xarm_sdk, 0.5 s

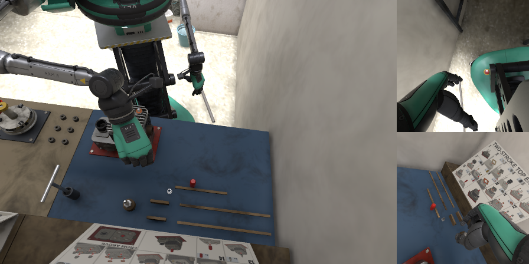R 559 -64 966, -1 -1 -100, 99 17 -1, 10, tips 15 29 124, 15 65 125, 7 43 74, -10 40 66, -21 39 59. L 73 212 636, -59 -27 -76, -63 -43 65, 96, tips 15 12 123, 21 -106 124, 4 -106 125, -13 -107 122, -28 -104 102. Base. Camera 811 -29 1522, -44 20 -87, 31 95 6
right.set_servo_cartesian([559.2, -63.9, 966.2, -179.3, 0.4, 99.9])
right.set_gripper_position(91)
right.move_thumb(15.1, 28.8, 124.3)
right.move_index(15.0, 64.9, 125.3)
right.move_middle(6.6, 43.2, 74.1)
right.move_ring(-10.1, 40.4, 65.7)
right.move_little(-21.4, 38.6, 59.5)
left.set_servo_cartesian([73.4, 212.4, 635.7, 139.5, 5.2, -59.7])
left.set_gripper_position(850)
left.move_thumb(15.1, 12.0, 123.1)
left.move_index(21.1, -105.7, 124.2)
left.move_middle(4.0, -106.2, 125.3)
left.move_ring(-12.6, -106.9, 121.5)
left.move_little(-28.1, -104.4, 102.2)
base.move(0.0, 0.0, 0.0)

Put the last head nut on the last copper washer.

right.set_servo_cartesian([626.2, -27.9, 892.7, -179.7, -0.3, 131.5])
right.move_thumb(15.2, 28.8, 124.3)
right.move_index(14.8, 64.5, 125.2)
right.move_middle(6.6, 43.3, 74.3)
right.move_ring(-10.1, 40.3, 65.4)
right.move_little(-20.8, 38.7, 59.2)
base.move(0.1, 0.0, 0.0)
